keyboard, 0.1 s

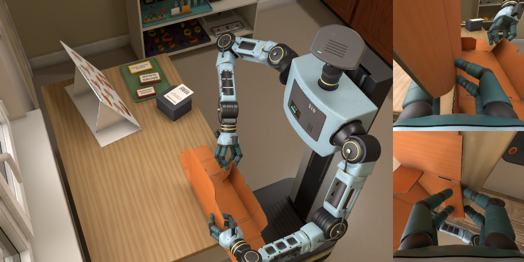R 145 1431 1000, 1 74 -67, 85 35 39, 18, tips 19 -18 131, 19 17 131, -19 17 131, -19 -17 131. L 89 1392 742, -47 24 85, 88 6 47, 0, tips 19 -1 127, 19 -14 130, -19 -11 132, -19 2 128. Base. Camera 1477, 1 77 63, 100 -1 0

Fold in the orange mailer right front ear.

R> a6 r2 w11 x1 thumb 0 1 0
